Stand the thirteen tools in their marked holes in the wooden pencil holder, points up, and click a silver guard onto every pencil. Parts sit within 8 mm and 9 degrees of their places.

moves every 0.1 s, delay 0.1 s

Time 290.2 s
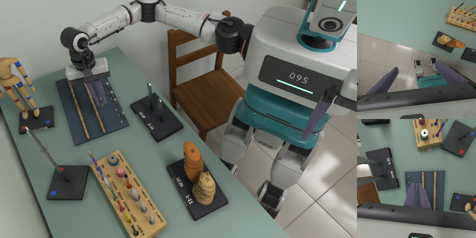C553 R432692408507600497404506474010e473634469 L584624322500600500414500551128e657574326

R510488449501507499500e484505460
R510489450500506500500
R509489450501506501500
R509491449501506501500
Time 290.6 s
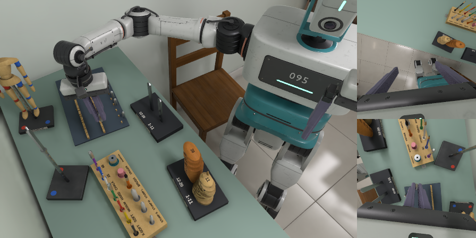C553 R436686386508600497402507484010e466637451 L584624322500600500414500551128e657574326

R510492448501507502500
R510493449501507502500
R509495449501507503500
R509497449501507503500
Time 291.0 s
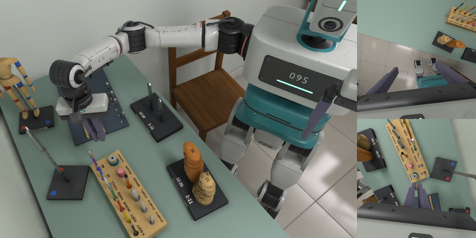C553 R440682363506600499400506494010e464637430 L584624322500600500414500551128e657574326

R508501452501506504500
R507504457500506504500
R505507471500504503500
R502508485
